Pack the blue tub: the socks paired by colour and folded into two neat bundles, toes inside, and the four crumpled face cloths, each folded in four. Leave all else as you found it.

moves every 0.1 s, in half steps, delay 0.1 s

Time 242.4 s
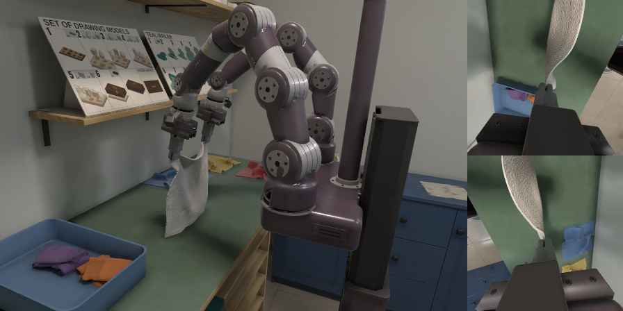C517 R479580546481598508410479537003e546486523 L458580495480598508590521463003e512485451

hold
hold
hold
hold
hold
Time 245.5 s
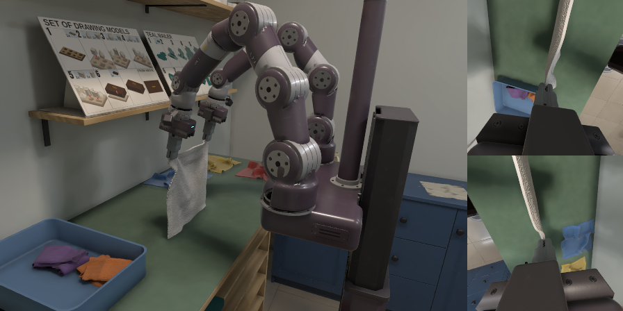C517 R480579548480598508410479537003e547486524 L457579492480598508590521463003e512484450

hold
hold
hold
hold
R508506497 L508506495
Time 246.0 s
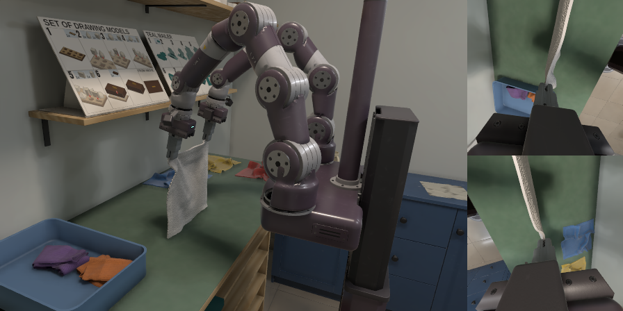C517 R480579548480598508410479537003e547486524 L457579492480598508590521463003e512484450

R516516495 L516516493
R521526490500498500500 L523526490500498498500
R529532488500498498500 L529532486
R531534488500500498500 L531532486498500498500
R533534486498500496500 L533532486498500496500
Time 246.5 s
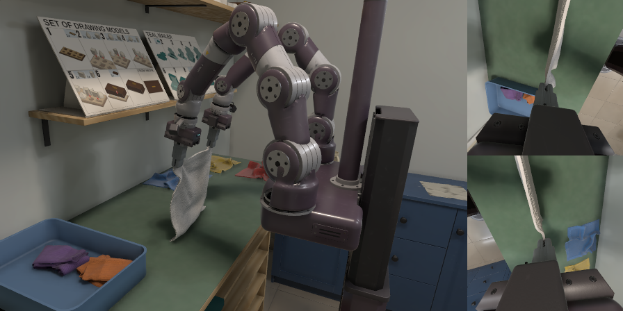C517 R486586546481598508409480537003e548487523 L463586490482598507591520463003e513485450

R535532485498500496500 L535532485498500496500
R535530485498500496500 L535532483500500496500
R535530483500500496500 L535530483500500496500
R535530483500500496500 L535530483498500494500
R535530485498500494500 L535530485
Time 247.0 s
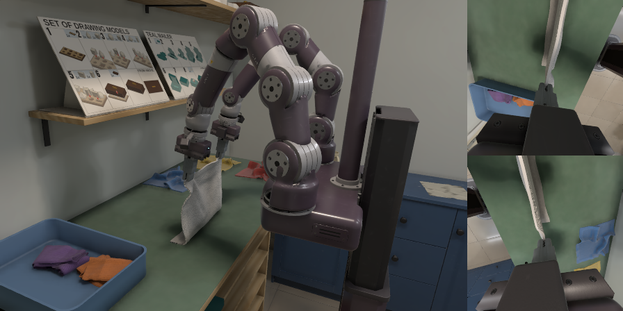C517 R495595542485599506409484537003e548488523 L472596486486599506591515463003e513486451

R535532485498500494500 L537530485498500496500
R535532485498500496500 L537530485500500494500
R537530483498500494500e490504503 L535530483500500494500
R535530483498500494500e488506503 L533530484498500494500
R535532485498500494500e488510505 L535532483498500494500
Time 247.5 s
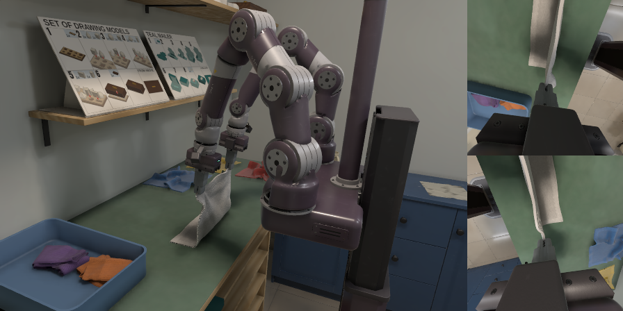C517 R505604538490599504408489538003e546489524 L481605482490599504592511462003e512488454

R535532485498500494500e488510503 L535532485498500494500
R533532486498500494500 L535530485498500494500
R533532486498498494500 L535530485498500494500
R533530486 L533530486498500494500
R527524488500500496500 L527524488
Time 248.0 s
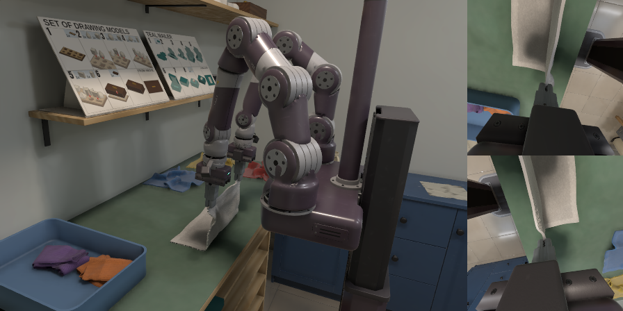C517 R513614535495600502407494537003e543493525 L490614479495600502592505462003e510492458

R521518490e494506500 L521518490500500496500e491508517
R512508495498500498500e496506502 L512508493
Re498502502
hold
R502498498
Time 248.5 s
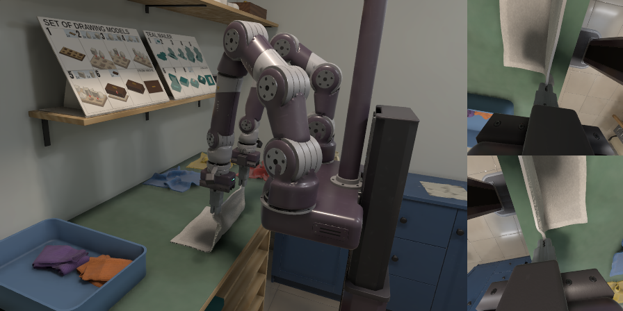C517 R516616534496600501407496538003e542494525 L493616477497600501592503462003e509493460

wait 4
R494502502500500496500 L494502502498500496500
R484504507497500492500 L484506507495500492500
R473508512495500488500 L473510512495500490500
R465512517495500486500 L467512514495500486500
R463514517495500486500 L465514515495500486500
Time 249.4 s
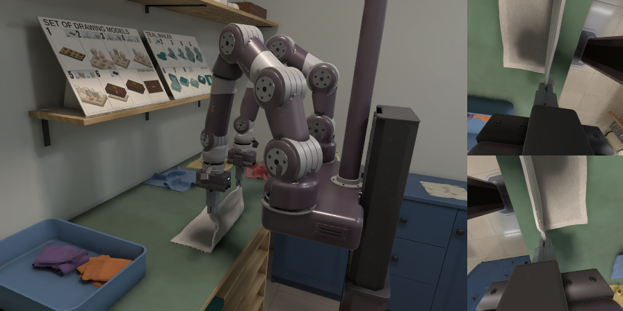C517 R512618536503600498407504538003e535497528 L489618479503600498592496462003e503496463

R465516517495500488500 L465514515495500488500
R465516515497500490500 L465514513495500490500
R465516515497500492500 L465516513497498492500
R465518515497500492500 L465518515497498492500
R463518515497500492500 L465520515497500492500
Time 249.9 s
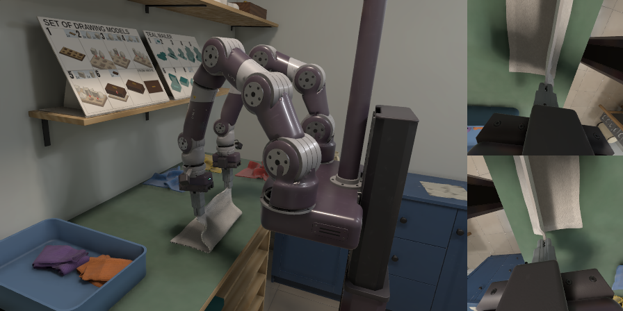C517 R501623540514599494408515537003e523506532 L479623484514599494592485463003e493505466

R465520515497500492500 L465520515497500492500
R467522512498500494500 L469522512497500492500
R469524512498500494500 L471526510497500492500
R473528510495500492500 L473528510496500494500
R473530510495500492500 L473530510495500492500
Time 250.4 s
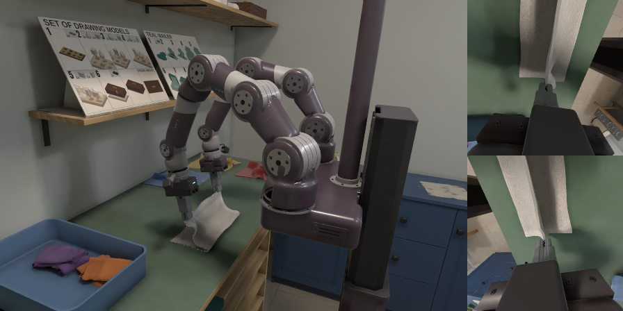C517 R491629544522597491410524536003e514517536 L469629487523597491590476463003e485516470

R475532510497500492500 L473532510497500492500
R477534510497500492500 L477536510497500492500
R478536508498500494500 L478536508498500494500
R480538507498500494500 L480536507498500496500
R482538507500500496500 L484538507500500496500
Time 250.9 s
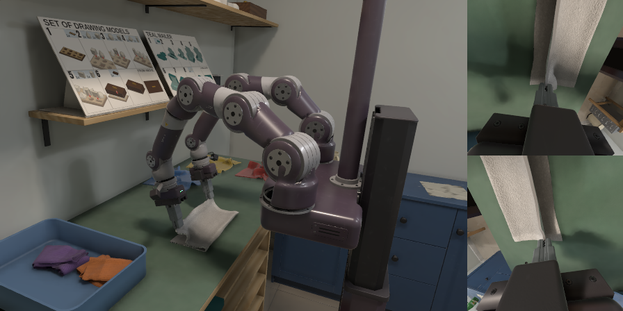C517 R484639547529595488412532536003e506531539 L462639490529595488588468464003e478531472

R488532505500500498500 L488532505500500496500
R492522503500500498500 L494522500
R498510500 L498510498
hold
hold
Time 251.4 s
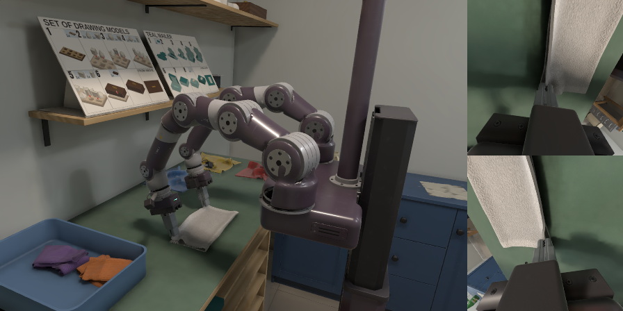C517 R481646549532594487413534535003e504538540 L459646491532594487587466464003e476537473

L502498500
hold
hold
hold
R504500498 L504500498
R506502498 L506502496
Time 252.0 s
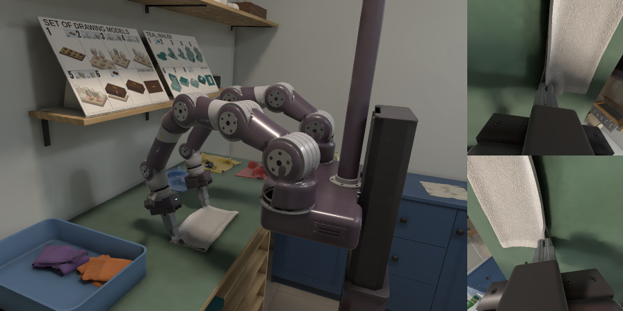C517 R481646549532594487413534535003e504538540 L459646492531594487587466464003e476538473

R508502497 L508502495
R508502497 L508502495
hold
L504500498
hold
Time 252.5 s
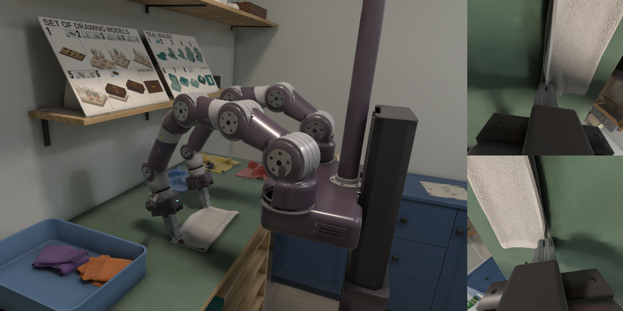C517 R483647548532594487413534535003e504538540 L460647491531594487587466464003e476537473

hold
R500496500500500502513 L500496498500500500513
R498494500 L500494500
R498494500 L498494500500500502500
R498494500500500502500 L498494500
L500496500
hold
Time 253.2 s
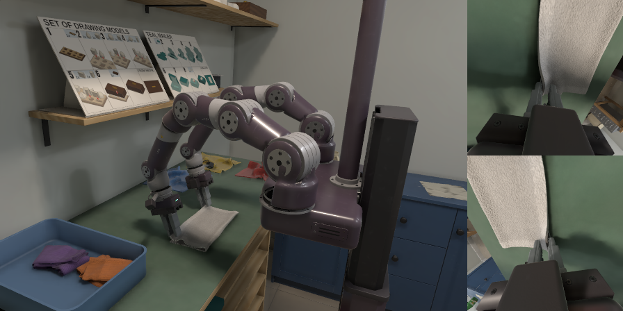C517 R482646549530595487412533535016e505537540 L460646491531594487587467464016e476537473

R502498500
hold
R500494500502502500500 L500496498502500502500
R496478502504504506500 L496480498502496506500
R494464504505510510500 L490464499503490512500
R496462504505518512500 L491456493505480514500
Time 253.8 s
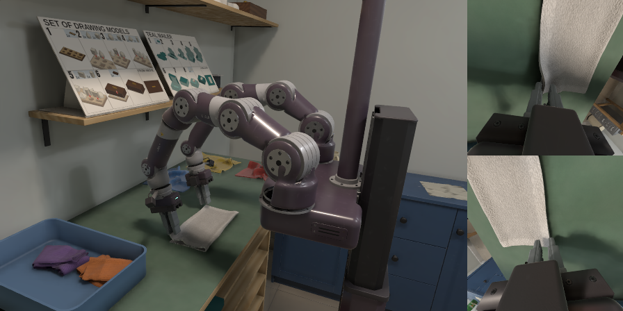C517 R481642549526596488413529540016e506532540 L458642491527596490590471467016e477532472

R500470502505526510500 L493456486503474512500
R506480500505532508500 L496460478501470510500
R510488499504534504500 L498468470501466508500
R516492497504534504500 L501472464500464506500
R520494495502534504500 L503476460498466506500
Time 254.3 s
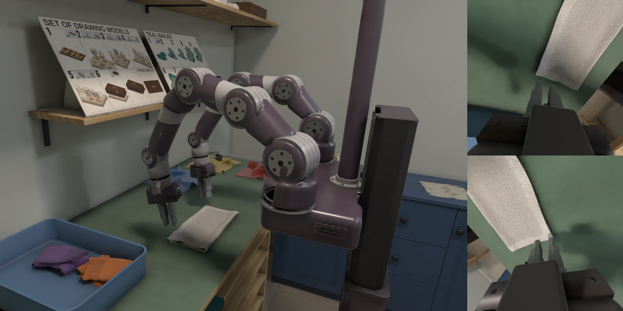C517 R482637550516598487427521565016e511525541 L457632485519598498598481495016e479519464

R520494493502534504500 L505478458499466508500
R522494492502534502500 L507480455498466506500
R522494492502534502500 L507482453498466506500
R522498492502536502500 L507484455498466506500
R518498493502536504500 L507486457498466506500
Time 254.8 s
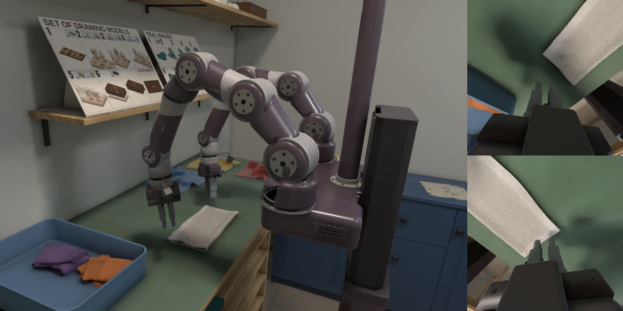C517 R488636548509599485452517586016e515520541 L458627473513599503595487528016e482510456

R518498493502534502500 L505486460498466506500
R516498495502534502500 L505486462498466504500
R516500495502534500500 L507488463498466502500
R516504493502534500500 L507488463498464502500
R514504493502536500500 L507488463498464502500
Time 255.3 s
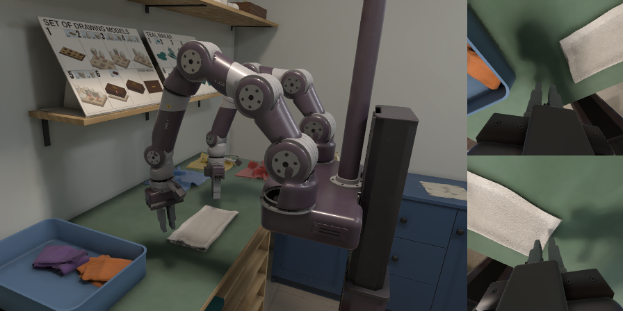C517 R492637546503599486482515597016e518518541 L459624463507600505581491558016e484504448

R516506493502536500500 L507490461498466500500
R514508493502534500500 L507490461498466500500
R514510493502534500500 L507490463496466502500
R514510493502534502500 L510492465496466502500
R514512493502534502500 L510494465498466502500
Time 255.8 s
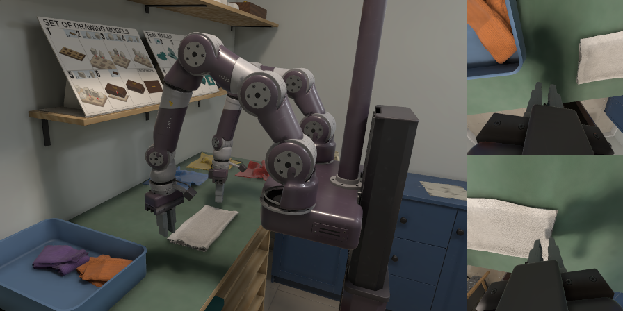C517 R495640545498599488516512598016e519518541 L461622452504600505558493582016e485500442

R512512493502534500500 L510494465498466502500
R512510493500528500500 L508496471498472502500
R508506495500520500500 L507498479498480500500
R504502498 L505498488
L502498496500498500500
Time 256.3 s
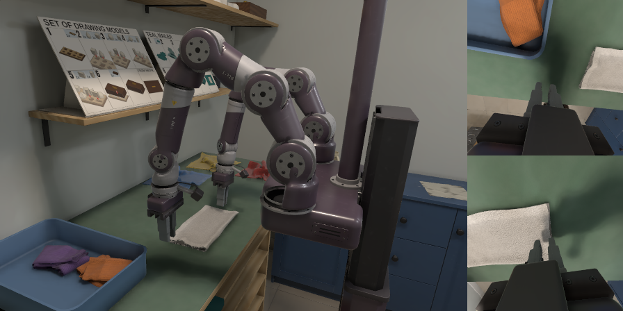C517 R497642543496599489537511592016e519519540 L463621446502600505538495592016e486499438

hold
hold
R500504498500500500532
R498510498
R496516498
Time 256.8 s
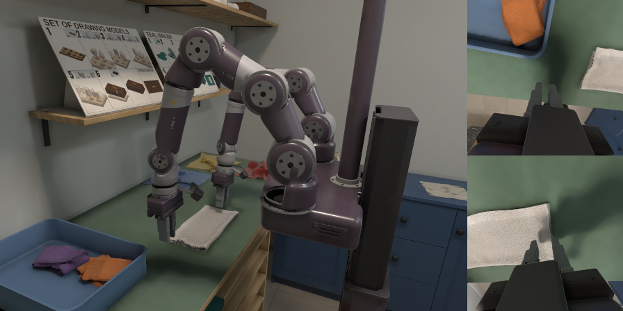C517 R497643543496599489537511592048e518520540 L462621446502600505538495592016e486499438

R496520498
R500520498
R502520498
R502516500
R502512500
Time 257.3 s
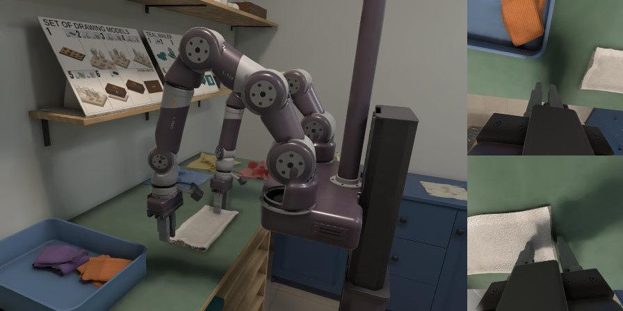C517 R496649543496599489537511592048e516525541 L462621446502600505538495592016e486499438

R502506500
hold
hold
hold
R500502498500500500495
hold
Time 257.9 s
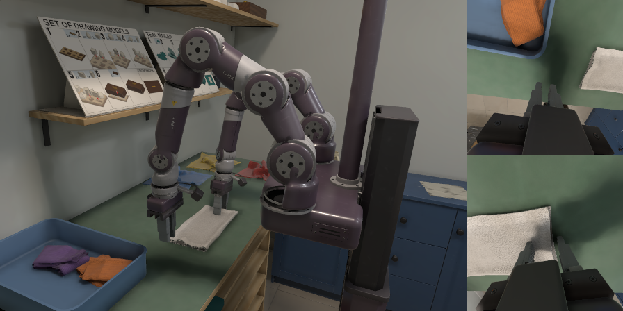C517 R496650543496599489537512592043e516526541 L462621446502600505538495592016e486499438

R500500496500500502495
R500500494
R500502496500500500495
R500500494
R500500496500500500495
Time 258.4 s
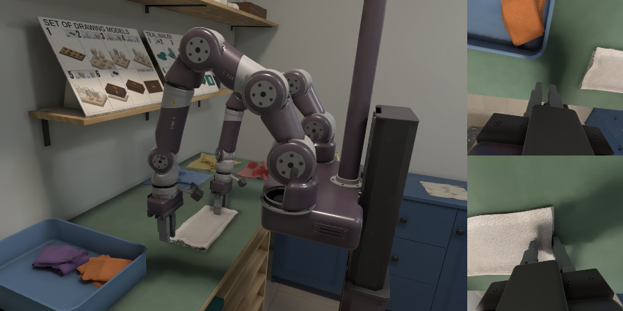C517 R495650542496599489537512592033e516526540 L462621446502600505538495592016e486499438

R500502494
R500502494500500500495
R500500494
R500502496500500502495
R500502494
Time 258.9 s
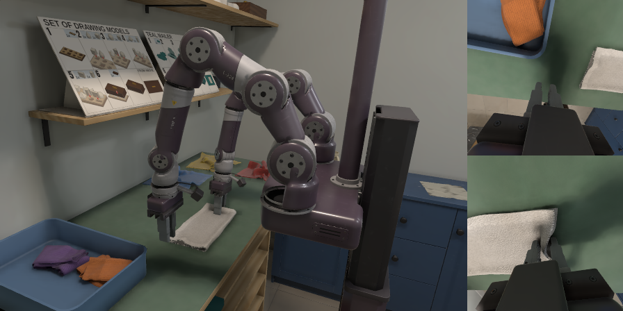C517 R495650541495599488537513592019e516526539 L462621446502600505538495592016e486499438

R500500494498500500495
R500502494
R500502494500500500495
hold
R500502494500500500496
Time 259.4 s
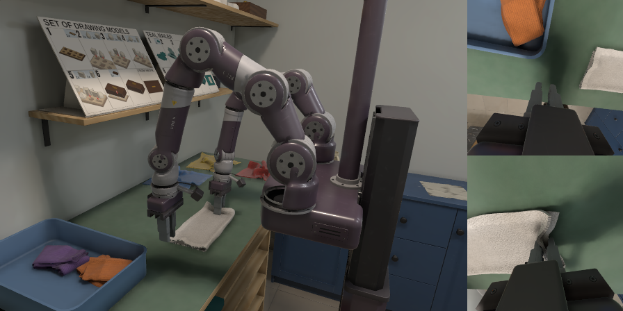C517 R494650540495599488537513592013e516526539 L462621446502600505538495592016e486499438

R499502492
R500502494498500500496
hold
R502502498
hold
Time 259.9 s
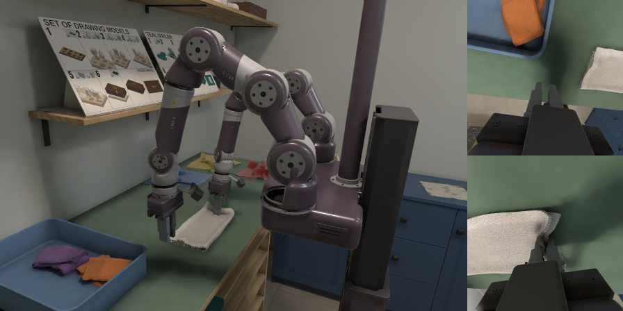C517 R494650539495599487537514592011e516526538 L462621446502600505538495592016e486499438

hold
R502492496504500500504 L502500496
R500482494506500500500 L499500490
R499470490508500497504 L497498484
R497462486510500495500 L495498482
R495462484510500495504 L495498482
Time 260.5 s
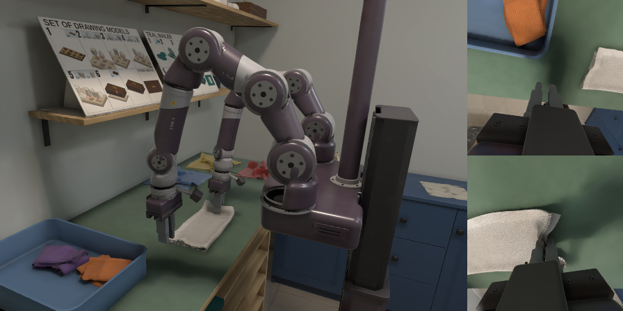C517 R494645538496600492537509592008e514520535 L462621443502600505538495592016e486499436

R495464484510500495500 L495498482
R495464480512500495500 L495498482
R494466476512502495500 L495498482
R492468474512502495500 L495500482
R490470473514500493500 L495500482
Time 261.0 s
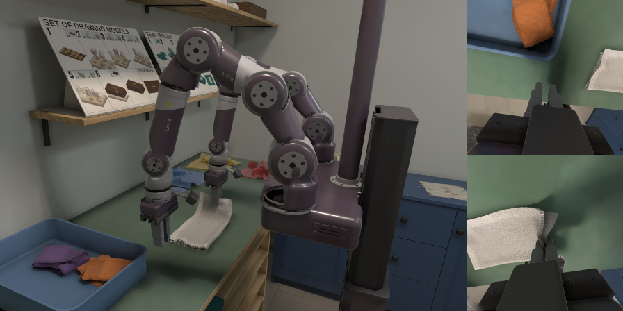C517 R492635532501600502538497593008e512511525 L460621439502600505538494592016e485499432

R488474473514500495500 L495498482
R488478471514500495500 L495498482
R488482469512500495500 L497498484
R490486467512500495500 L497498486
R487488465512502495500 L495498486
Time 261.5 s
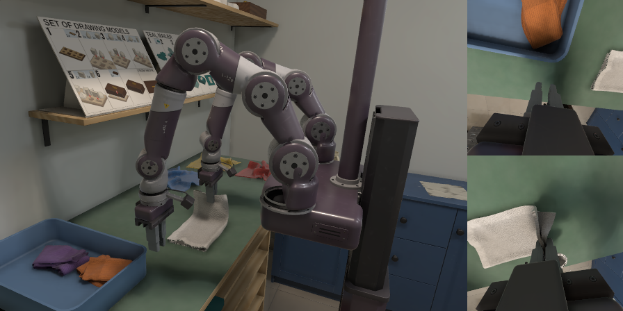C517 R488629524506599515537484591008e513509514 L458621434502600505538494592016e484500429

R487490463512502495500 L495498486
R487492463512500495500 L497498488
R485494465512500495500 L499498490
R487500465512500495500 L499498490
R487506465510500495500 L497498490
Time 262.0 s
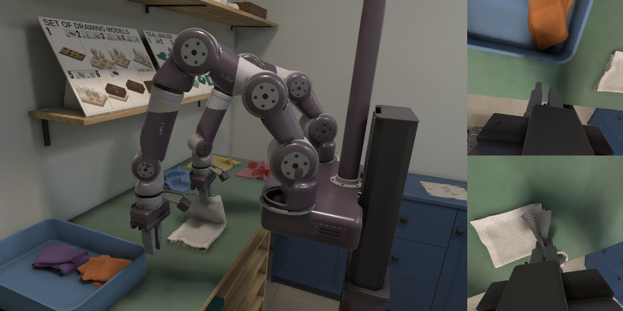C517 R483627514511596527537471589008e511512503 L456621430502600505538495592016e484500427

R487510465510500495500 L497498492
R487514465510500495500 L497498492
R488516467510500497500 L499498492
R488518469510500497500 L500498494
R490520471510498497500 L500498494
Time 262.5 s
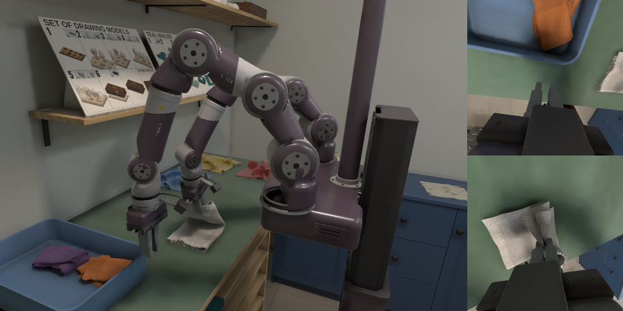C517 R479631504515592536535461585008e507521493 L455621428502600505538494592016e483501425

R492520472508500497500 L500498496
R492522474508500497500 L502498498
R492528476508500497500 L502498498
R492532478506500498500 L502498498
R495532480506500498500 L500498498
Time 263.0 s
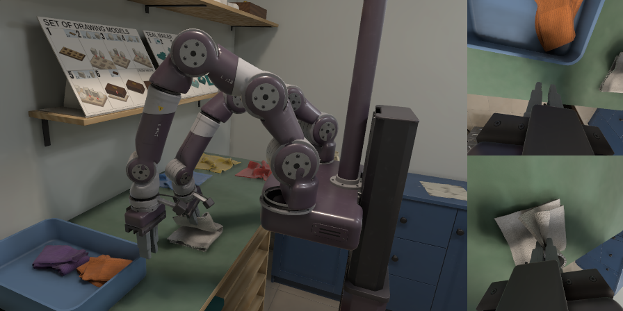C517 R476638497518588543534453582008e504533486 L455621426502600505538495592016e483501425

R497528484
R497520490502498500500
R500510496502500500500 L504498500
hold
hold
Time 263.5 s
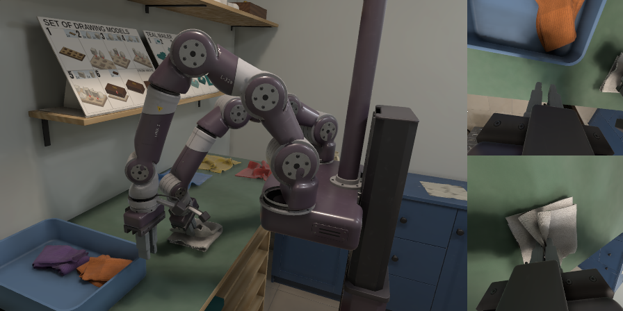C517 R475644494519587546533450580008e503539484 L454621426502600505538495592016e483501424

hold
hold
L502498502
R504498504 L502498504
hold
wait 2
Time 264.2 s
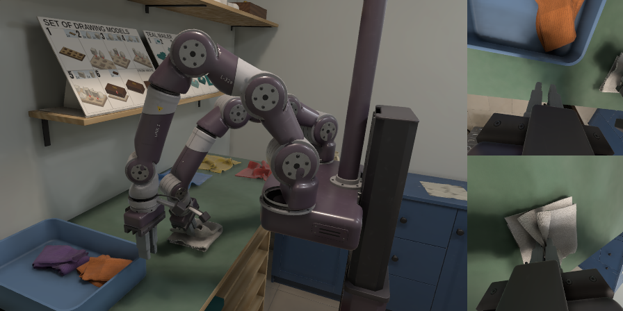C517 R475644494519587546533450580008e503539484 L454621426502600505538495592016e483501425

R500498496496500502500e494492496 Le500502500
R497498490494500502500
R497500488492500503500
R497500490492498505500 L504498502
R500498494
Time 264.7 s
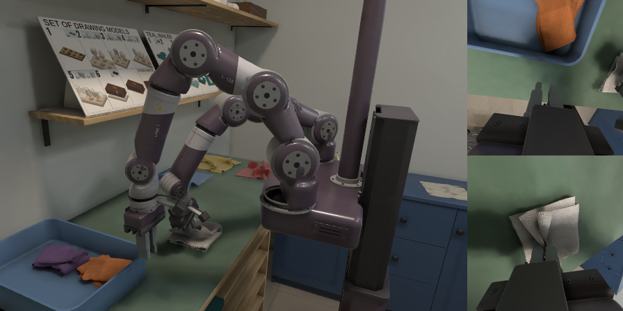C517 R474644492517589542534454582008e502537484 L454621426502600505538495592016e483501425

R502498498498500500500
hold
hold
R502498500496500502518
R502496500494500502500
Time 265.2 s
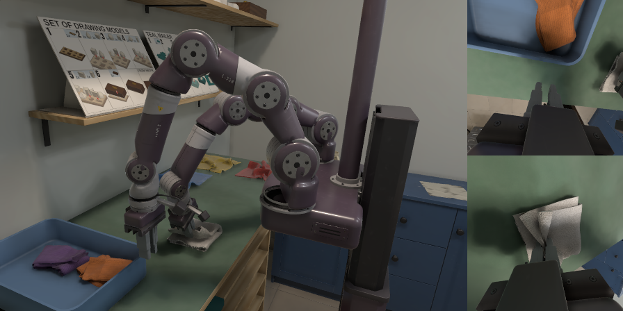C517 R474644491517590541534456583008e502536484 L454621426502600505538495592016e483501425

R500494496492500505500
R499496492490500505500
R497498486484500507500
R494498478477500510500
R494500472475500510500
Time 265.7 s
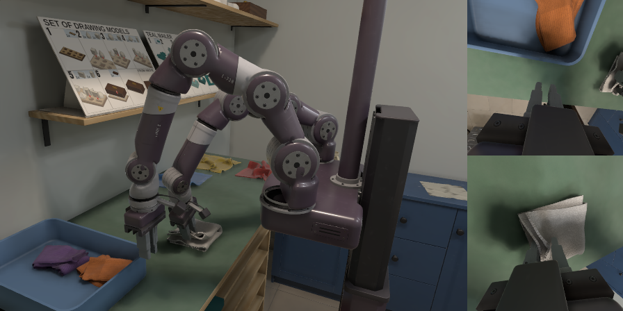C517 R473644488512595530536467587026e503532486 L454621426502600505538495592016e483501425

R492500469475500510500
R490500469477500510500
R492502469480500507500
R494500470482500507500
R494494476484500507500
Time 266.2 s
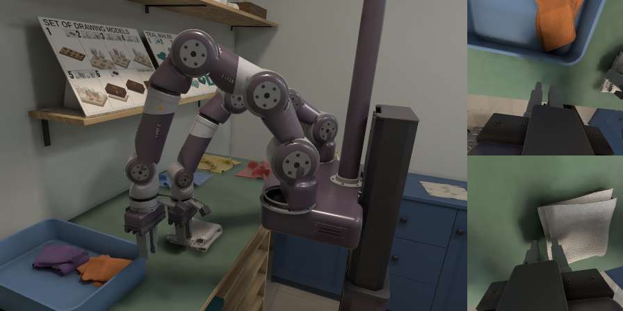C517 R470644480504599510538489592026e504529488 L454621426502600505538495592016e483501425

R495478484488500505500
R499462490492500503500
R502452498494500502500
R505450508494500502500
R512452529
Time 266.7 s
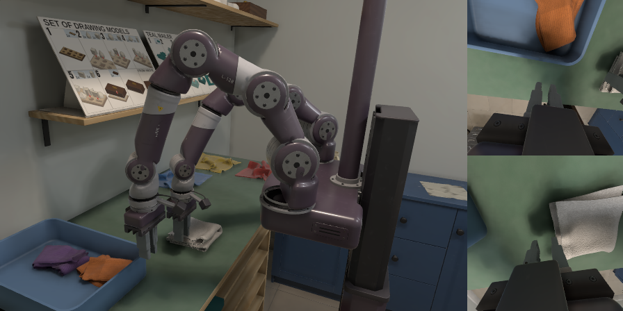C517 R469636476500600501538499593026e507520490 L454621426502600505538495592016e483501425

R522456553
R529460570
R534464582
R534472586
R536480584
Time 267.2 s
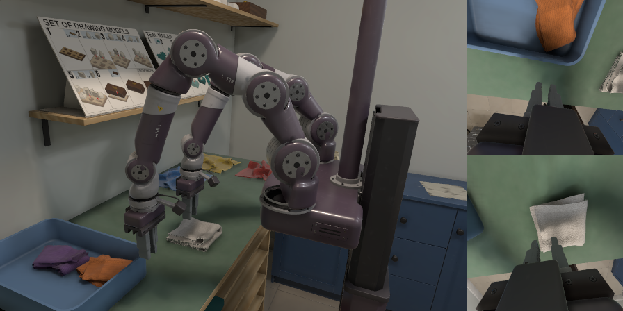C517 R475625493499600499538501592026e512507503 L454621426502600505538495592016e483501425

R534486580
R534492578
R536494580
R536494582
R538496583
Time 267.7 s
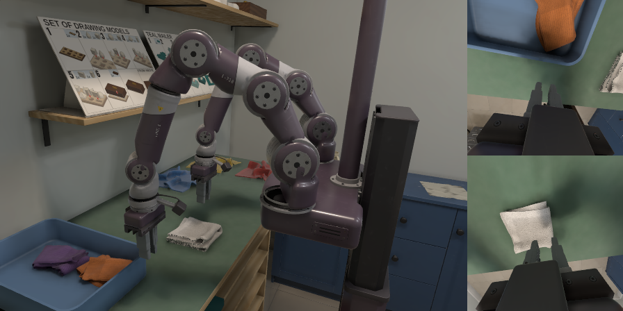C517 R484622514499600499538501592026e516502516 L454621426502600505538495592016e483501425

R538496585
R540496587
R542496589504500498500
R543498591
R542498589
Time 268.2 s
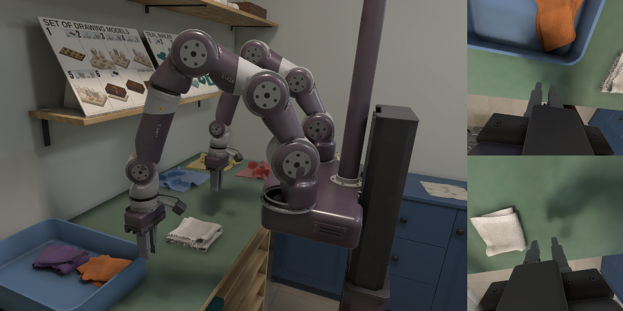C517 R494621538500600499538501592026e521500532 L455621426502600505538495592016e483501425

R535498574
R528500554
R516500529
hold
hold
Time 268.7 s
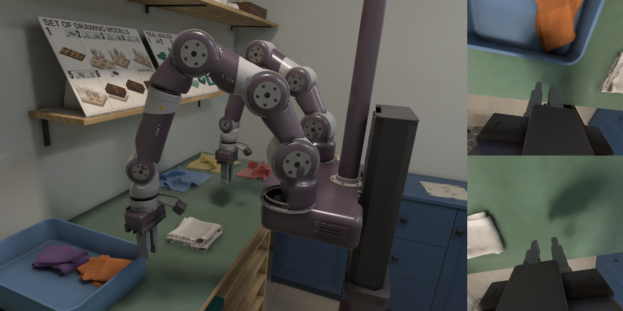C517 R501621552500600500538500592026e525500539 L455621426502600505538495592016e483501425

hold
hold
hold
L507498516500500500540
L512500533500500500540
